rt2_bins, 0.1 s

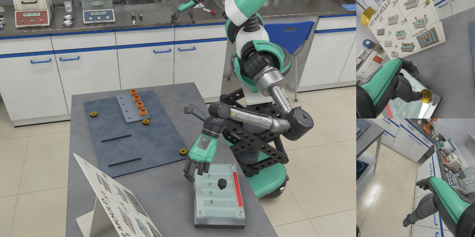R 389 -308 207, 0 0 -100, 100 0 0, 96, tips 15 -12 123, 21 106 124, 4 106 125, -13 107 122, -28 104 102. L 341 663 74, 4 7 -100, -48 -87 -8, 47, tips 6 -12 124, 24 -74 125, 6 -74 126, -10 -40 66, -22 -39 60. Base. Camera 400 1368 844, 0 -79 -61, -100 -2 3

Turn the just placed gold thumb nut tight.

0 128 128 128 128 128 128 0 128 128 128 128 128 128 128 128 128 128 128 128 128 128 128 131 120 128 128 128 128 160 129 127 128 128 128 128 128 128 128 128 128 128 128 128 128 128 128 128
